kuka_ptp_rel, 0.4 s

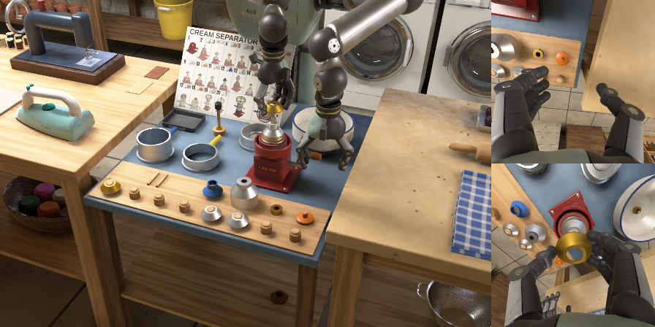R joints 116 -9 -105 88 -71 28 33, 441 132 245, -2 1 -100, -90 43 2, 54, tips 0 -35 145, 23 30 147, 0 37 147, -23 30 146. L joints 114 38 -124 80 -76 22 43, 602 327 204, -2 0 -100, -6 100 0, 76, tips 0 47 145, 23 -46 146, 0 -46 146, -23 -46 146. Torso joints 683. Base. Camera 1735 573 1010, -76 -31 -58, -37 93 -1

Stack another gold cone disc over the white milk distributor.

R: PTP_REL {A1 -0.10, A2 -0.72, A3 0.07, A4 -0.53, A5 0.00, A6 0.01, A7 0.23}
R: GRIP(39.1)
R: SET_index({index_x 0.0, index_y -0.7, index_z -0.9})
L: PTP_REL {A1 -4.45, A2 -7.01, A3 -0.05, A4 -17.81, A5 -1.78, A6 3.76, A7 6.51}
L: GRIP(76.0)
